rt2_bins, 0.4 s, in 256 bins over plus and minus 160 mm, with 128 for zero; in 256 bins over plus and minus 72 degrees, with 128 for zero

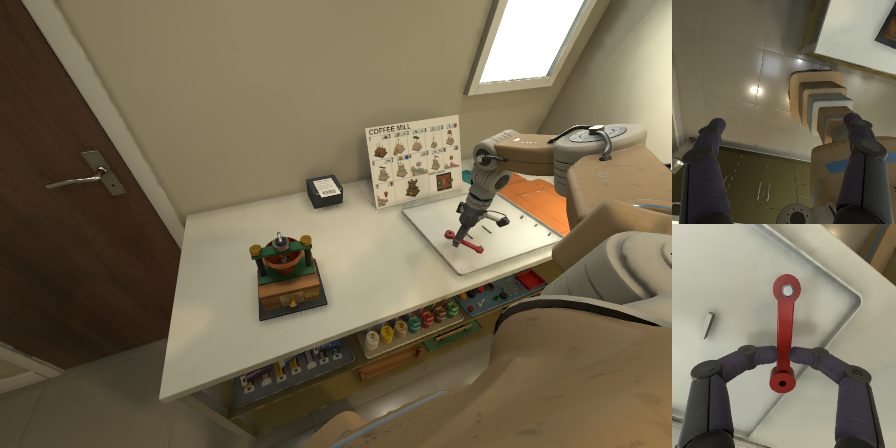R 288 -667 45, 0 0 -100, -22 98 0, 9, tips 0 -13 129, 0 12 130. L 317 296 439, 0 0 -100, 0 -100 0, 126, tips 0 75 146, 0 -74 147. Base. Head -36 42. Camera 87 -52 589, 60 -43 -67, -58 -81 0

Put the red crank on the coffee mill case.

0 155 198 163 128 128 150 255 128 128 128 128 128 128 128 128 128 128 128 128 0 128 128 128 128 128 128 128 128 128 128 128
